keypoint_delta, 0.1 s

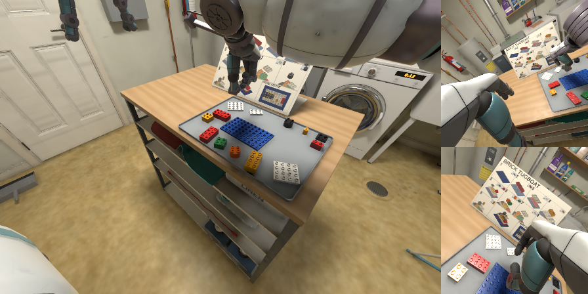R 64 233 503, 0 100 0, 58 0 82, 9, tips 24 36 132, 26 77 134, 8 55 92. L -267 61 466, 0 100 0, -48 0 -88, 119, tips 21 14 152, 30 -130 154, 6 -130 154. Camera 361, 0 69 73, 100 0 0

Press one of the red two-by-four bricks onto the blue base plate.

R475514516497500497503500504t500501501i500502501m500500501 L500500500500499500500499500
